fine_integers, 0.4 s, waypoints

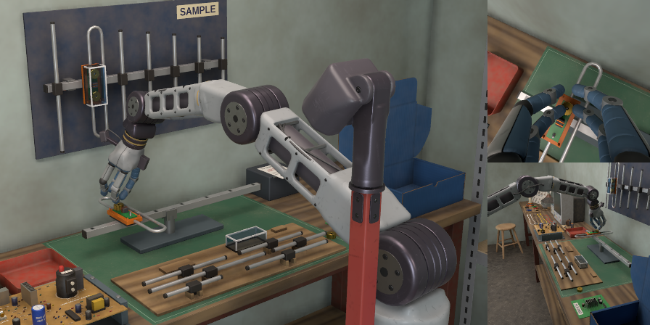R 1160 88 140, 37 19 -91, 46 -89 0, 10, tips 18 -13 147, 18 13 147, -18 13 147, -18 -13 146. Base. Camera -452 968 806, 74 -60 -31, -63 -78 0
115982,8759,13994,-28862,-7092,-6338,990,1842,-1305,14660,1842,1285,14657,-1842,1292,14702,-1842,-1318,14637,0,0,0

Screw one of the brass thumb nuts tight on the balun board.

116174,8954,11665,-28651,-7535,-6329,990,1842,-1302,14663,1842,1276,14661,-1842,1280,14706,-1842,-1320,14628,-3,1,3
